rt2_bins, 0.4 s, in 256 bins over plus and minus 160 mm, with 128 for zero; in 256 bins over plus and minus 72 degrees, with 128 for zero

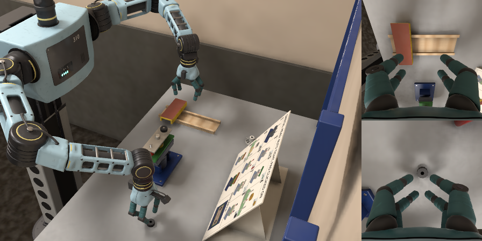R 531 -240 46, 0 0 -100, -7 -100 0, 31, tips 19 -24 131, 19 23 131, -19 14 128, -19 -14 128. L 435 287 150, 0 0 -100, 100 -1 0, 70, tips 19 43 131, 19 -43 131, -19 -43 131, -19 43 131. Base. Camera 942 -877 1035, -32 71 -63, 90 43 1

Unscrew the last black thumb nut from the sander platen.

0 117 170 184 128 128 77 186 128 128 128 128 128 128 128 130 129 128 126 129 128 128 128 128 128 128 94 128 128 128 128 128 128 128 128 128 128 128 128 128 128 128
